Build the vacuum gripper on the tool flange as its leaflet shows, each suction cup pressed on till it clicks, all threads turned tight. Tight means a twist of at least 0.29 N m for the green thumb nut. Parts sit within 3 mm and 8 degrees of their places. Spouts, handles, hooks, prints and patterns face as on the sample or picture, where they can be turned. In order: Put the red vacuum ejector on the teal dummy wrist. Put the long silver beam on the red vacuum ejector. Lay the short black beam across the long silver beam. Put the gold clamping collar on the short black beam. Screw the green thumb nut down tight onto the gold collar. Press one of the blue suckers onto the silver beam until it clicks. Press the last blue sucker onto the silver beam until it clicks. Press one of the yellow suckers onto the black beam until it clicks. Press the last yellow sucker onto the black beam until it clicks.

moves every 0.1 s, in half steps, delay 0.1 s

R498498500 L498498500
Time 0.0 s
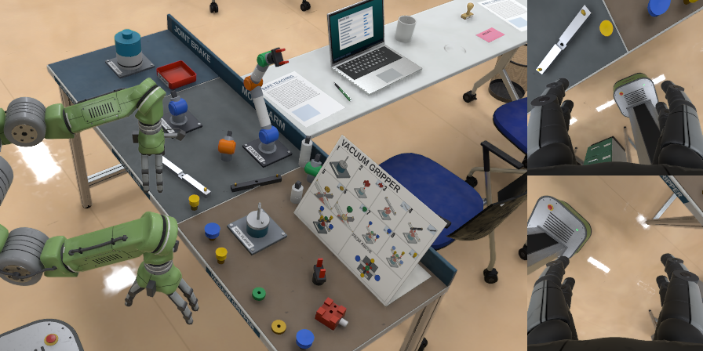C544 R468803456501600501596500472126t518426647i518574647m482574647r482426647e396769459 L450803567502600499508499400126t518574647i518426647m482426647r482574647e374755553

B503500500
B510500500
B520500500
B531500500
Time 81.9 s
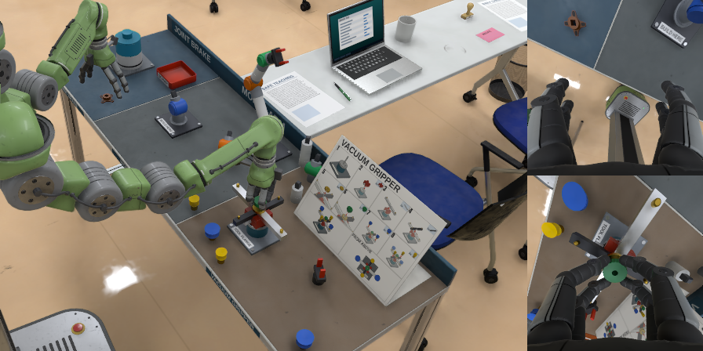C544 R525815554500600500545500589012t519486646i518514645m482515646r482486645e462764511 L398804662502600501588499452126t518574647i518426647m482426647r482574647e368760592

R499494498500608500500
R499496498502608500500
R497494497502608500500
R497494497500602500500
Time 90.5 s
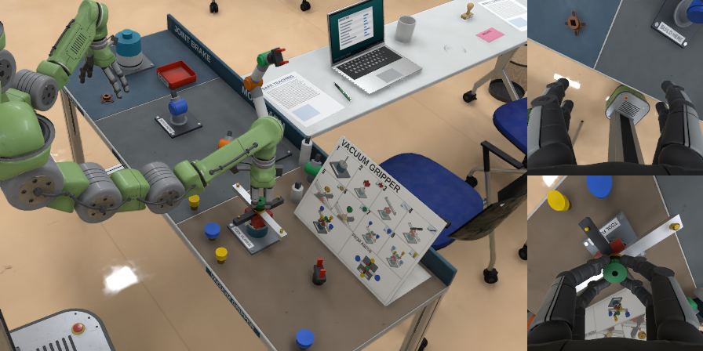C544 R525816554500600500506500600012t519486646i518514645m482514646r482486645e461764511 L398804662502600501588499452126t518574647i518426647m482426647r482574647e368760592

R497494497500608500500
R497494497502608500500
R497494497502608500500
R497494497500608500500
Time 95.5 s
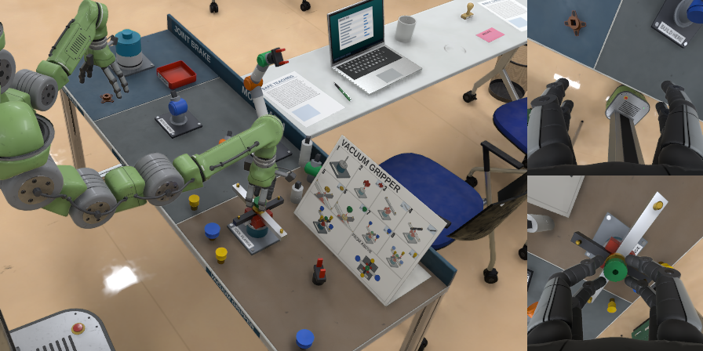C544 R525815554500600500477500403029t519477646i518522646m482522646r482478646e461757510 L398804662502600501588499452126t518574647i518426647m482426647r482574647e368760592

R499498496500390500500
R499498498500390500500
R499498498500390500500
R497498497500390500500
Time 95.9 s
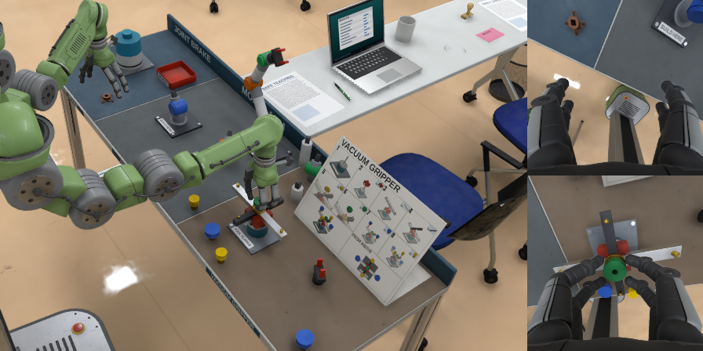C544 R525815554500600500555500417029t519477646i518522646m482522646r482478646e461754510 L398804662502600501588499452126t518574647i518426647m482426647r482574647e368760592

R497498497502402500500
R499500498502442500500
R501498496
hold
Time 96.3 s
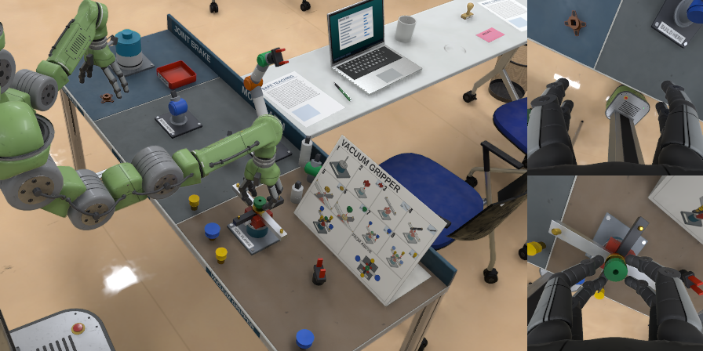C544 R525815554500600500594500467029t519477646i518522646m482522646r482478646e461751510 L398804662502600501588499452126t518574647i518426647m482426647r482574647e368760592

hold
hold
hold
R497500497
R497502497
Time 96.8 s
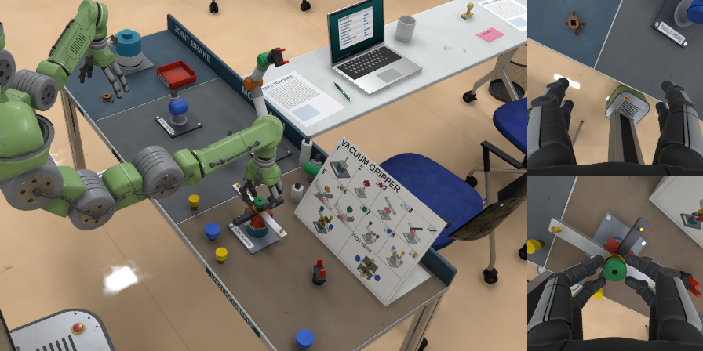C544 R525815554500600500595500468029t519477646i518522646m482522646r482478646e461751510 L398804662502600501588499452126t518574647i518426647m482426647r482574647e368760592

hold
hold
R499498498500502500500
R499498498500516500500t500504500i500496500m500496500r500504500
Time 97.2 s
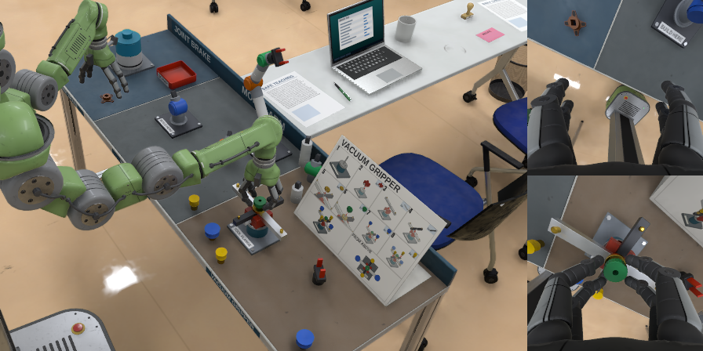C544 R525815554500600500594500467029t519477646i518522646m482522646r482478646e461751510 L398804662502600501588499452126t518574647i518426647m482426647r482574647e368760592

R499500498500532500500
R499500496500552500500t500504500i500496500m500496500r500504500
R499498496500570500500t500504500i500496500m500496500r500504500
R499498498500588498500t500504500i500496500m500496500r500504500
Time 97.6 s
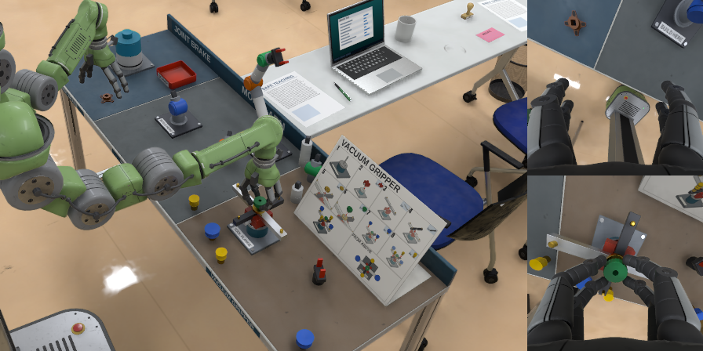C544 R525815554500600500577500436020t519482646i518518646m482518646r482482646e461753510 L398804662502600501588499452126t518574647i518426647m482426647r482574647e368760592

R497498497500600500500t500503499i500494498m500495498r500505498
R497498497500606500500t500507497i500488495m500488495r500512495
R499498498500608500500t500512495i500482492m500481492r500517493
R499498498500608500500m500483493
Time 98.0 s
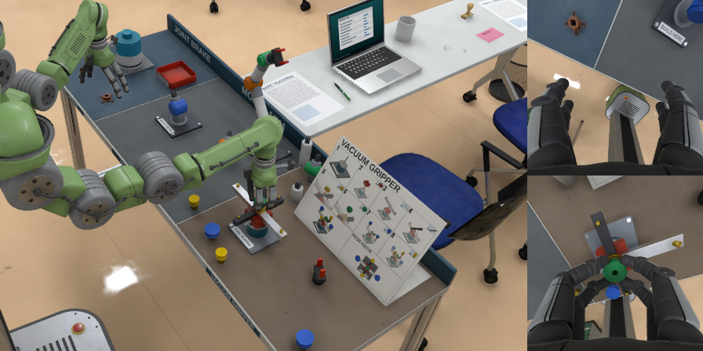C544 R525815554500600500511500401014t519485645i518514645m482515645r482486645e461756510 L398804662502600501588499452126t518574647i518426647m482426647r482574647e368760592

R497496497500608500500
R499496498500610498500
R499496498500608498500i500485494
R499496498500608500500
